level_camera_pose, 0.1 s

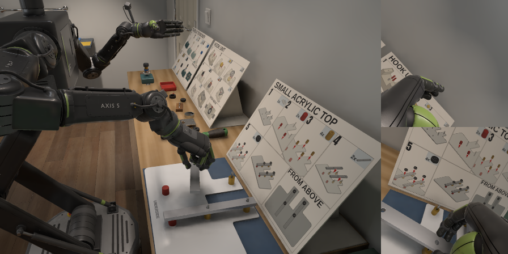R 12 449 628, 1 99 13, 100 -1 1, 19, tips 15 29 124, 24 63 125, 7 63 124, -10 43 56, -22 42 51. L -87 177 1218, 63 -7 -77, -77 4 -64, 96, tips 15 12 123, 21 -106 124, 4 -106 125, -13 -107 122, -28 -104 102. Base. Camera 544, 0 47 88, 100 0 0
R503612407501599513600499501019t500500500i500500500m500500500r500500500l500500500 L478544555563493423423504436096t500500500i500500500m500500500r500500500l500500500 B500500500

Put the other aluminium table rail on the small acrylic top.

R503612407503599514599499484004t502520494i499491497m499491496
